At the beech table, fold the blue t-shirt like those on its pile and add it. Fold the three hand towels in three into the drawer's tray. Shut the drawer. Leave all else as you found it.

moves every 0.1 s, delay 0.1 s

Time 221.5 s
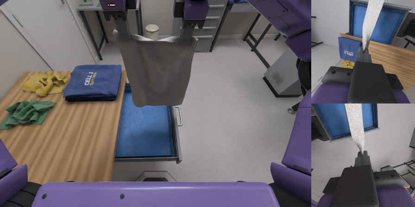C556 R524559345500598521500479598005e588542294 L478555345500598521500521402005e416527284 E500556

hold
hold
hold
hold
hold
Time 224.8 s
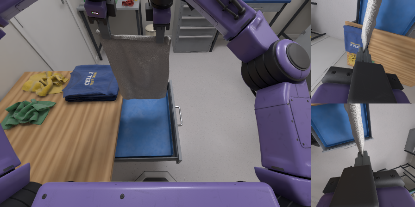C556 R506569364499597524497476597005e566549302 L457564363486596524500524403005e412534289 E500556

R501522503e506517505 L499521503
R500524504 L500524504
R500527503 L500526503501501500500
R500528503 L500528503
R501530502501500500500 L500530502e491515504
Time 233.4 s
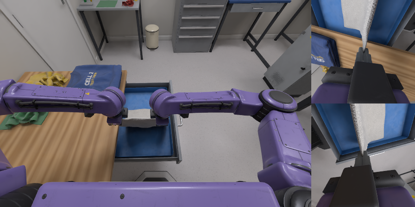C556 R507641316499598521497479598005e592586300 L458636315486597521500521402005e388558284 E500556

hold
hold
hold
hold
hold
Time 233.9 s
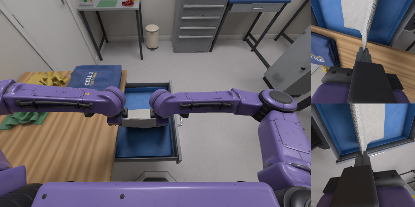C556 R507641316499598521497479598005e592586300 L458636315486597521500521402005e388558284 E500556

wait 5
R500500498 L500500498
R500500496 L500500496
R500500494 L500500495
R501499494 L500499494
R501499494 L500499494e499503499
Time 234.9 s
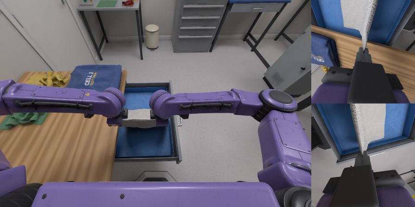C556 R507641315499598521497479598005e592586300 L458636314486597521500521402005e388557284 E500556

R501500495 L500500495
R501500496 L500500496
hold
R500500502499501499500 L500500502499500500500
R500500507 L500500507
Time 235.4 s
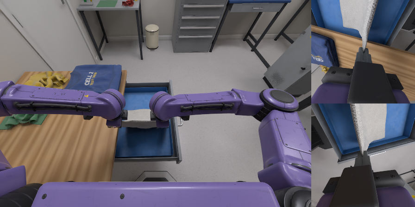C556 R507640314499598521497479598005e592585300 L459635312486597521500521402005e388558284 E500556

R500500514498501500500 L499500514498500500500
R499500519498500500500e498505500 L499500520498500500500
R499500525498500500500 L499500525497500500500
R499500529498500500500 L499500528
R499500531498500500500 L498500530498500500500
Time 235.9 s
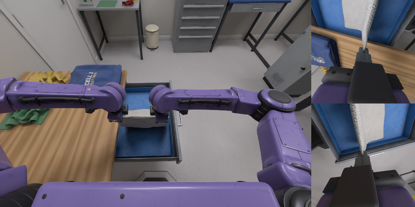C556 R507640320500598518497482598005e591586300 L458635319486597518501518402005e389558285 E500556

R500501531498500500500 L498501530498500500500e507505508
R500503529498500500500 L498503529498500500500
R500505527498500500500e492506502 L499505528498500500500
R499511526498500500500e491512501 L499511527
R499517526498500500500 L499517526498500500500
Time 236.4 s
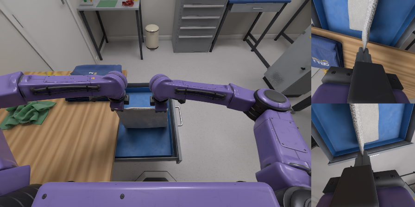C556 R507641331500599515497485599005e588587301 L458636330486598515501515401005e392559288 E500556

R499524526498501500500 L499524526498500500500
R499528526498501500500 L499528526498500500500
R500531526498500500500 L498531526498500500500
R500531526498500500500e486517499 L498531525498500500500e514520512
R500530525e486517499 L499529524
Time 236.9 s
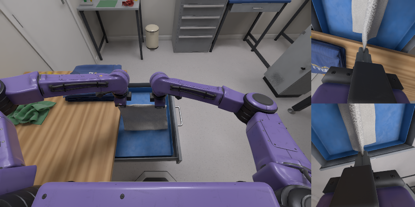C556 R506651342500599512497488599005e583592302 L458646341486598512501512401005e397564293 E500556

R500527524499500500500e486515499 L499527524499500500500
R500525523e485512500 L499525523499500500500
R499523523499500501500e484511500 L499523523
R499522523 L499522522
R499522522 L499522522
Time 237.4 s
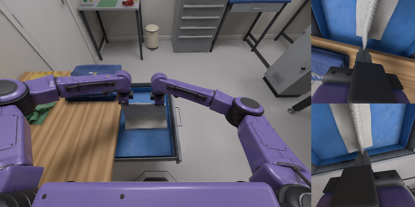C556 R506662352500600510497490599005e577598302 L457657351486598510501510401005e402571298 E500556

R500521521 L499521521
R500520521500500500500 L499520520499500500500
R500518519 L499518519
R500517517 L499516517
R500514514 L499514515
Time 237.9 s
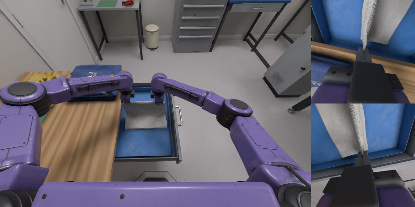C556 R506670360499600509497491600005e570600302 L457665359486599509502509400005e409577301 E500556

R500512512 L499512512
R500510510 L499510510
R500508508 L499508508
R500505505499500499500
hold
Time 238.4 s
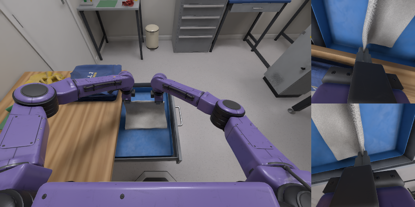C556 R506674365499600509497491600005e565602302 L457669364486599509502509400005e413580303 E500556

hold
R501500500500501500500
Re500504499
L500500500
hold
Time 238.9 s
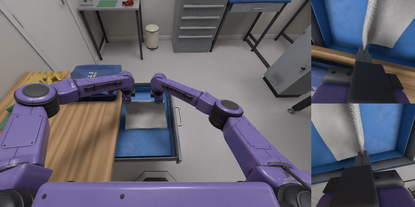C556 R506675365500600509498491600005e563602302 L457670364486599509502509400005e413581303 E500556

hold
hold
R500500502 L500500501
R500500503 L500500503
R500501505 L500501505
R500501505 L499502505
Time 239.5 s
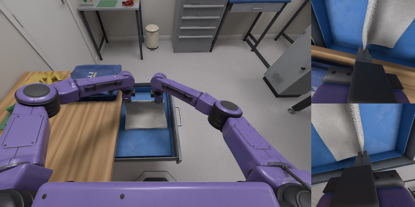C556 R506675366500600509498491600005e563602302 L457670365486599509502509400005e414581303 E500556

R500503505 L499503504
R500503503 L499504502
R501505500501500500500 L500506499501500500500e499506499
R501507495502500500500 L500508494
R501509492502500500500 L500511490502501501500
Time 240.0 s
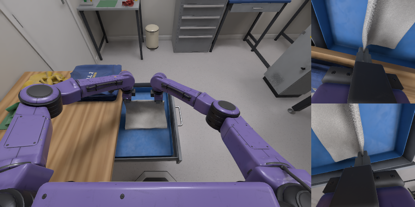C556 R506676367500600510498490600005e561602302 L457671366486599509502510400005e415582303 E500556

R501511489502500500500 L500513486503501501500
R501512487502500500500 L500514484
R501512486503500500500 L500514482503500500500
R501511486503500500500 L501514482
R501511486503500500500e512509496 L500515483503501500500
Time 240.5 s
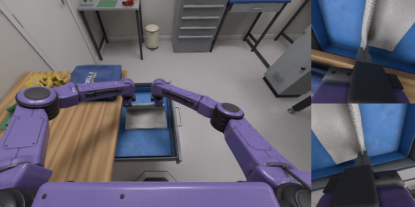C556 R506680363500599513497487599005e565604301 L457676361485598513501513401005e412583302 E500556

R501511486503500500500 L500515483503501500500
R500512486503500500500 L500515483503501500500
R501511486504500500500 L500515483503501500500e493506496
R501512486504500500500 L501514483504501501500e494508496
R501511486 L500514483504501501500e494507496
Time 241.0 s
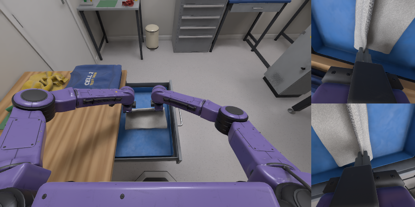C556 R506685357500598518497482598005e570607299 L457682354486597518500518402005e409584300 E500556

R501510487503500500500 L500513484
R501509487503500500500 L500513485503500500500
R501510488503500500500 L500513485503500500500
R501509489503501500500 L500512486503500500500
R500508489503500500500 L500511487503501500500
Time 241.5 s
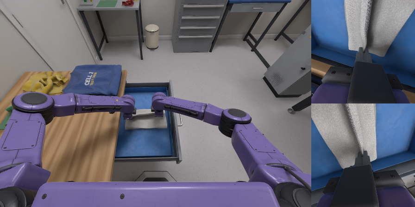C556 R506689352499598522497478598005e574609297 L457688347486596522500522403005e407587299 E500556

R500507490503500500500 L500510489
R501506492 L500508490502501501500
R501505494502500500500 L500507492502500501500
R501504496 L500505494
Re502504497
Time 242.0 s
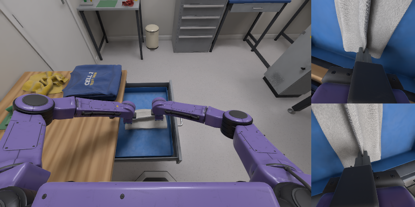C556 R506692349499597525497475597005e575610296 L457692343486596525499525403005e406588298 E500556

hold
hold
hold
hold
R500499497 L500500497
R501499494498500500519 L500499494498500500519
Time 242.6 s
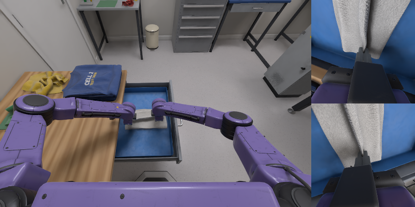C556 R506693348499597525497475597005e576611296 L458692343486596525499525403005e406588298 E500556

R501498489497500500500 L500499489497500500500
R501497485495500500540 L500498486495499500540e496500498
R500497483494500500500 L501497485494499500500
R500496485494500500500 L501496485494499500500
R500495489495500500500 L500494490495499500500
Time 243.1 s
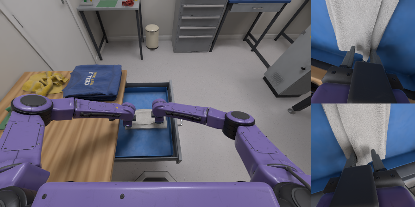C556 R506692343499598520497480598048e577611296 L458691338486597520500520402048e405588298 E500556

R500493493 L500493494
R500490496498500500500 L500490497498500500500
R500486498498500500500e503496501 L500487498498500500500
R500483499e504495501 L500484499
R500481499498500500503e503494502 L500481499498500500503
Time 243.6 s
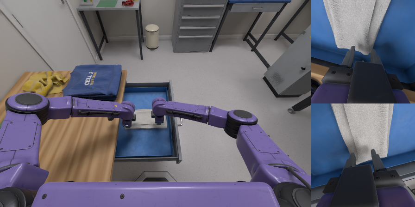C556 R507688341499599516497484599048e579609296 L458688336485598516501516401048e404586298 E500556

R500478499e504492503 L501478499
R501478499498500500500 L500478500498500500500
R500483499 L500483500
R500490500
hold
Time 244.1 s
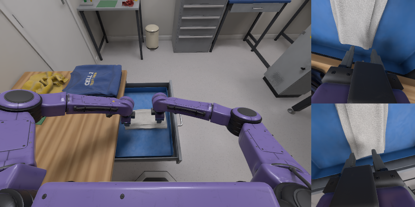C556 R507681341499599514497486599051e580607297 L458681336486598514501514401051e402581297 E500556

hold
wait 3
R500495500 L500494500500500499500
R500489501 L501488500e493497496
R500481501499500500500 L501480501499500498500
R500476502498500499500 L502476501
